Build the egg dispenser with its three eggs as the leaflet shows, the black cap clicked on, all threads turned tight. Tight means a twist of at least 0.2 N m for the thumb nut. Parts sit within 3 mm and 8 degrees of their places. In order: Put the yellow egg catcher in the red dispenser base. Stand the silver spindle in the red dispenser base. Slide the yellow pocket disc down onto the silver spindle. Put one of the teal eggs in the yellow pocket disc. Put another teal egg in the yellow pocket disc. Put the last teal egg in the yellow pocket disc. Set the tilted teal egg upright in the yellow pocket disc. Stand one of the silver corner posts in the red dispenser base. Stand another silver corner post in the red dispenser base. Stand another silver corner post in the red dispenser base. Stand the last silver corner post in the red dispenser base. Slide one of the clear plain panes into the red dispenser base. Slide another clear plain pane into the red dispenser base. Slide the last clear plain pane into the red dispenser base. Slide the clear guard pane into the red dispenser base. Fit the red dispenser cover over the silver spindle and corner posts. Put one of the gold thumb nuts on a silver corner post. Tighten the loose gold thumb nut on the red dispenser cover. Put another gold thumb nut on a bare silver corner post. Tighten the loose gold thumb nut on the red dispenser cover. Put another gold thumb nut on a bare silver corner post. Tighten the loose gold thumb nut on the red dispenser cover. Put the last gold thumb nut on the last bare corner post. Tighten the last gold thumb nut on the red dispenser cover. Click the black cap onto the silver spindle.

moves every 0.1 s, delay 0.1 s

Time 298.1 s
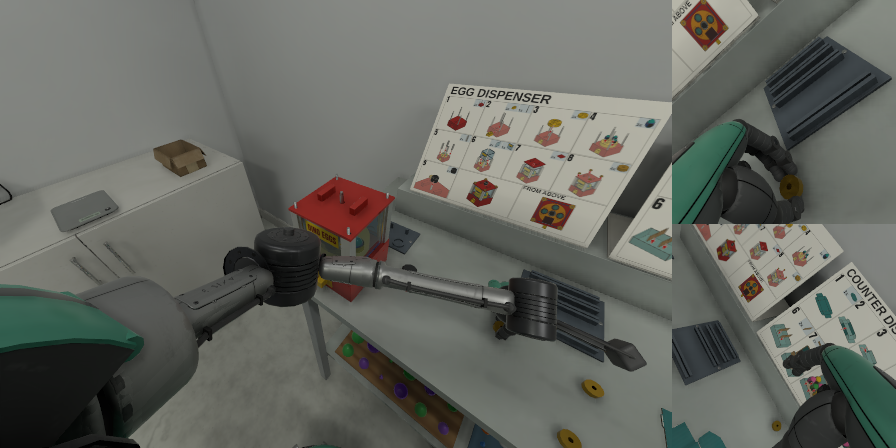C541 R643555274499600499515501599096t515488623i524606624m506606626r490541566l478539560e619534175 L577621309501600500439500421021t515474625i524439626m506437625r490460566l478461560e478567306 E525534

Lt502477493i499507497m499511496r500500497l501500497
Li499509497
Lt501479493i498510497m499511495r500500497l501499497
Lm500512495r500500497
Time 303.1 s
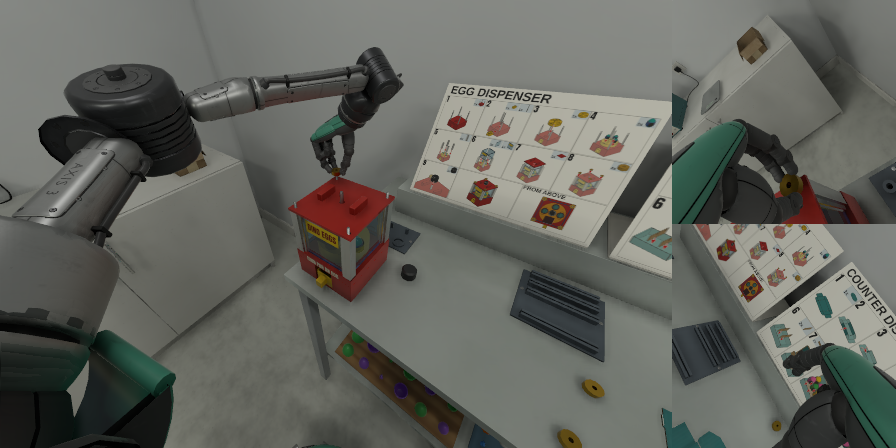C541 R643555274499600499515501599096t515488623i524606624m506606626r490541566l478539560e618534175 L495566378499600498579499439016t516470624i525439625m506438625r490457556l478458551e444519318 E525534

hold
L500500500
hold
L500502499t502478491i497511497m499514494
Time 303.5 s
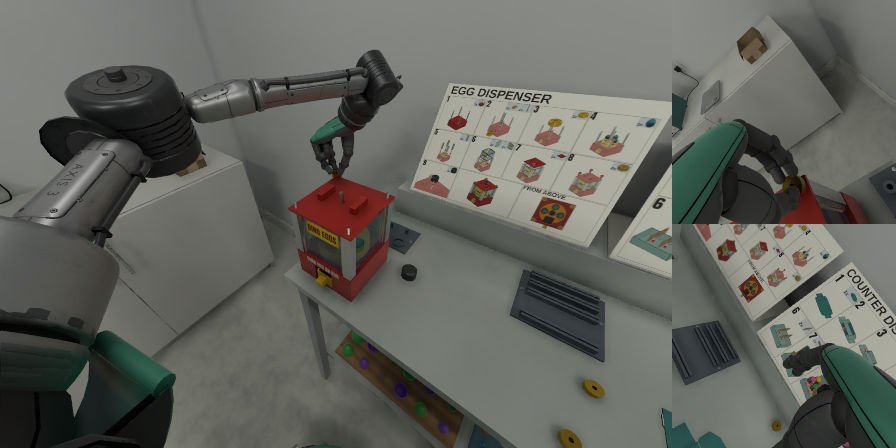C541 R643555274499600499515501599096t515488623i524606624m506606626r490541566l478539560e619534175 L495567378499600498579500439009t516464623i524441624m506440625r490457556l478458551e444519318 E525534

L500505499
L500506499
Li498510496
hold
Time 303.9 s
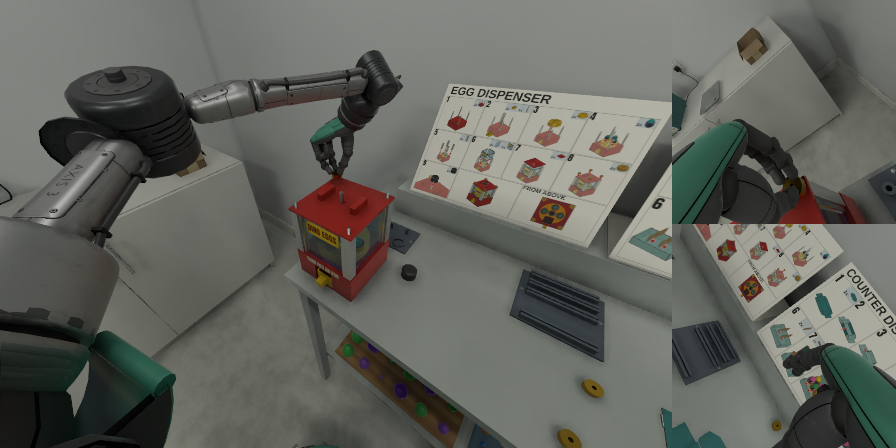C541 R643555274499600499515501599096t515488623i524606624m506606626r490541566l478539560e619534175 L495566379499600499579500439007t515464623i523443624m505440625r490457556l478458551e443519318 E525534

hold
L501507500498522500500t503481492i498509496m500512494r500500501e481499498
L501507500498544500500t502489497i499504499m500507497r500500503l500500502e460497494
L501507500498554499500t501500500i500498500m501501499r500502507l501503505
L501507500498555499500t501504501i500496501m501499500r500503508l501503507
